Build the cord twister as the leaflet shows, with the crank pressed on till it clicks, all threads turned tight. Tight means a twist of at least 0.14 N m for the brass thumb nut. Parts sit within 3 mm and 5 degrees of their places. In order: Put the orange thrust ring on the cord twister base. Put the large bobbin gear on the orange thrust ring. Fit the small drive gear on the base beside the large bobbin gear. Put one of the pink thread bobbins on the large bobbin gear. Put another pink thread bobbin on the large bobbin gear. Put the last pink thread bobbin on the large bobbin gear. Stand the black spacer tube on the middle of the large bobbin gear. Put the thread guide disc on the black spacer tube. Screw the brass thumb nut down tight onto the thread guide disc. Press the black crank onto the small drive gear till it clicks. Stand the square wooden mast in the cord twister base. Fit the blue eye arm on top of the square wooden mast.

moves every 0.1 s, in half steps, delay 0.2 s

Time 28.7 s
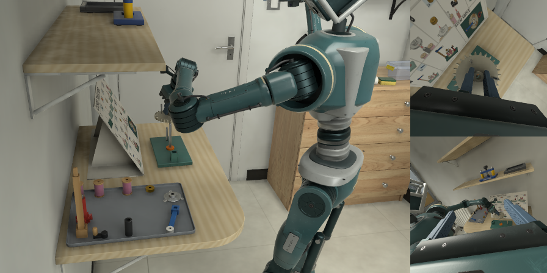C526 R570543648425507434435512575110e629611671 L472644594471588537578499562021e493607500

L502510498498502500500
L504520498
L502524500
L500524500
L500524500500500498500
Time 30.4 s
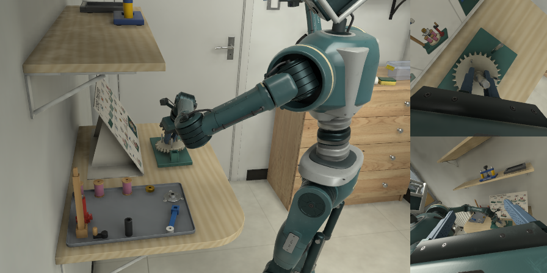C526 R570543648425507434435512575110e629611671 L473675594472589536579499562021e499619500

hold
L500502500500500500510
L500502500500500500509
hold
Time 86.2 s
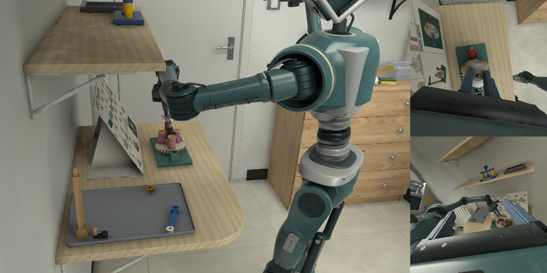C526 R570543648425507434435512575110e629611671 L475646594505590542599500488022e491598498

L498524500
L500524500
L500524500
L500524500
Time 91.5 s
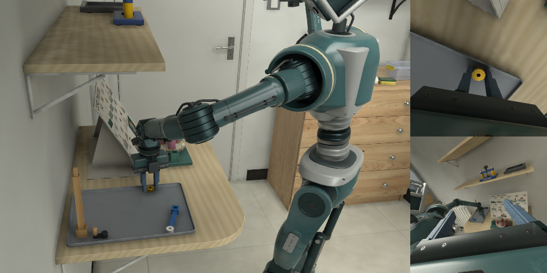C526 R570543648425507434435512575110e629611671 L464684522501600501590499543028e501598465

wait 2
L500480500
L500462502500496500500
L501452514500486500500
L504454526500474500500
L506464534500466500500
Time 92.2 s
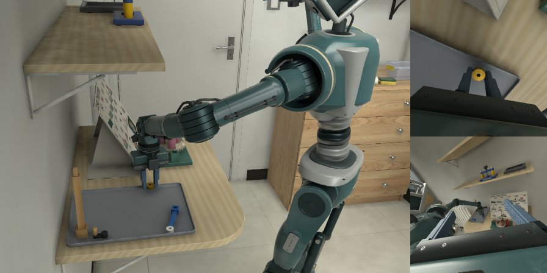C526 R570543648425507434435512575110e629611671 L464680522501600501590499543028e502597464

L505476536500464500500
L505482536500464500500
L505482536500464500500
L505482536500464500500
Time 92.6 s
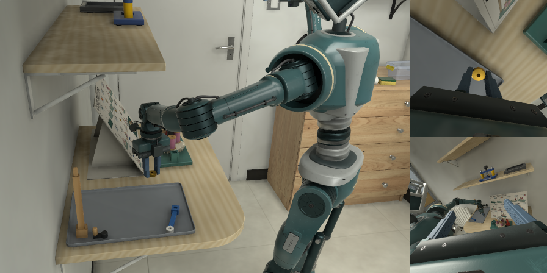C526 R570543648425507434435512575110e629611671 L465672529501600501578499562028e500596466

L503482536500464500500
L503482536500464500500
L505482536500462500500
L505484536500462500500
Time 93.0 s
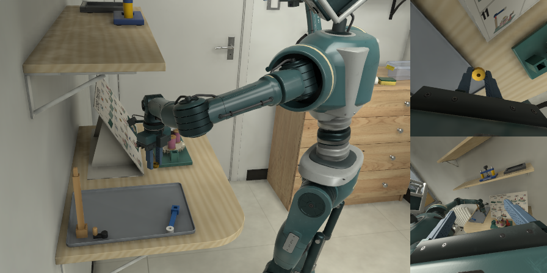C526 R570543648425507434435512575110e629611671 L466668537501600500556499583028e497597472

L505484536500464500500
L505482536500464500500
L505482536500464500500
L505482536500464500500
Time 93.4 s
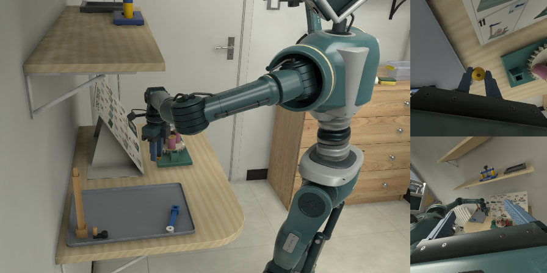C526 R570543648425507434435512575110e629611671 L468665545501600500532499595028e495598478

L505482536500464500500e490494527
L505482536500464500500
L505482536500464500500
L505482536500462500500
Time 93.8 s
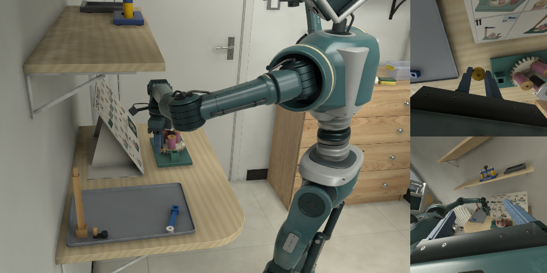C526 R570543648425507434435512575110e629611671 L469661553501600500506500600028e493597484

L505482536502464500500
L505482536502464500500
L505482536500464500500
L505482536500464500500
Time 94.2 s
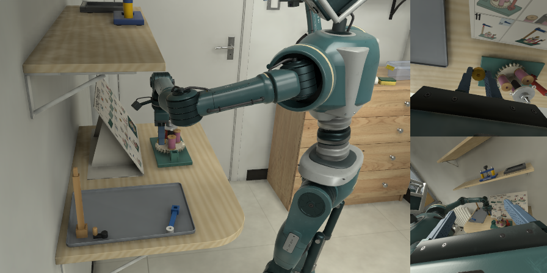C526 R570543648425507434435512575110e629611671 L470657561501600501479499598028e492597490

L505482536500464500500
L505482536500462500500
L505482536500464500500
L505482536500464500500
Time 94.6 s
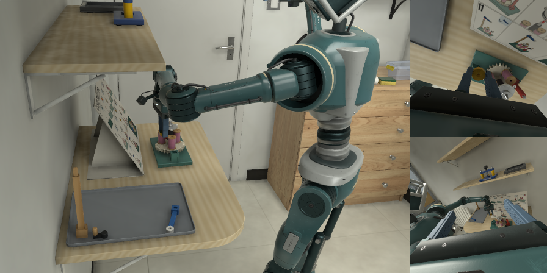C526 R570543648425507434435512575110e629611671 L471654567501600501457500590028e491597495

L505482536500464500500
L505484536500464500500
L505484536500464500500
L503482536500462500500
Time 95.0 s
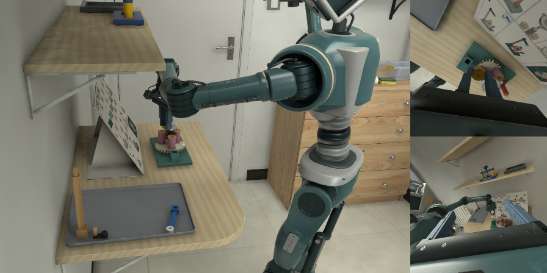C526 R570543648425507434435512575110e629611671 L472650576501600500432500573028e490597504

L503482536500464500500
L506482534500464500500
L505484536502464500500
L505488536502464500500
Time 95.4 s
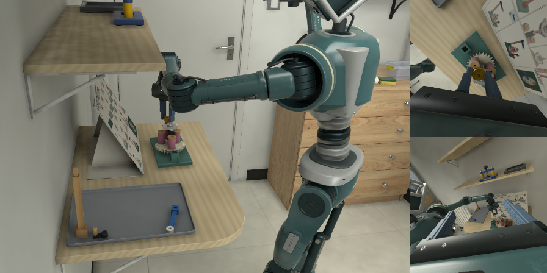C526 R570543648425507434435512575110e629611671 L473646584501600500415501552028e490596512

L506496532500466500500
L504514522500476500500
L501530512500488500500
L500526504
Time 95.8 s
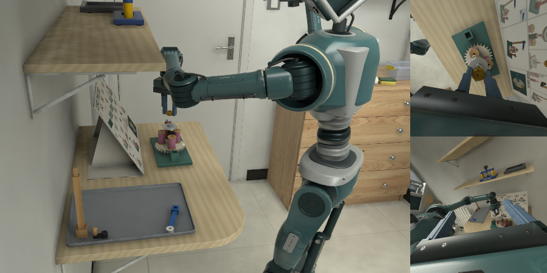C526 R570543648425507434435512575110e629611671 L474644590501600501405501531028e491596517

hold
hold
hold
hold
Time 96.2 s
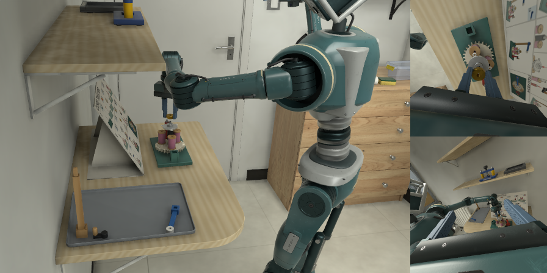C526 R570543648425507434435512575110e629611671 L474649592501600501403501526028e492598519

L500510498
L500518498
L500522498
L500518500
L500512500
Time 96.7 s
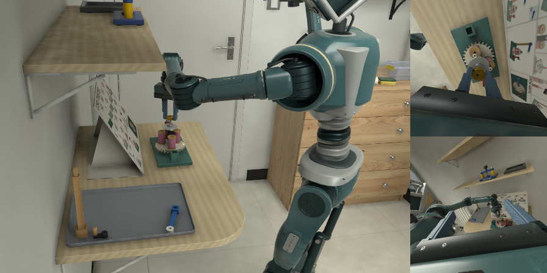C526 R570543648425507434435512575110e629611671 L474651592501600501404501526028e492599519

hold
hold
L500502498498546500500
L500502498498592500500
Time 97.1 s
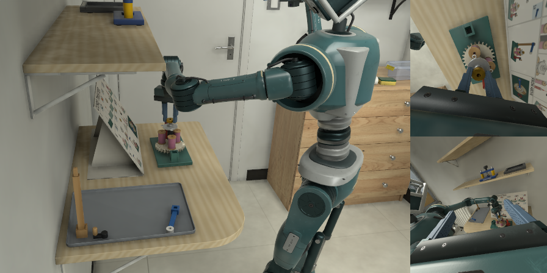C526 R570543648425507434435512575110e629611671 L474653592501600501404501526028e492599519

L500502498500612500500
L500502498500614502500
L500502498500616502500
L500502498500616502500
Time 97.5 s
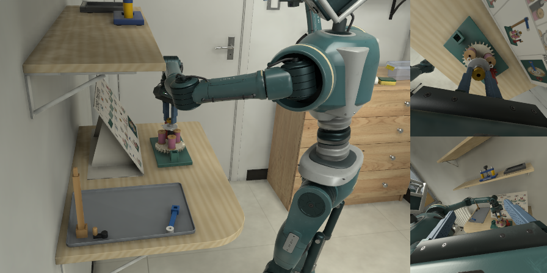C526 R570543648425507434435512575110e629611671 L474653592501600501437500578028e492598519

L502502498500614502500
L502502496500614500500
L502502496500614500500
L500502496500614500500
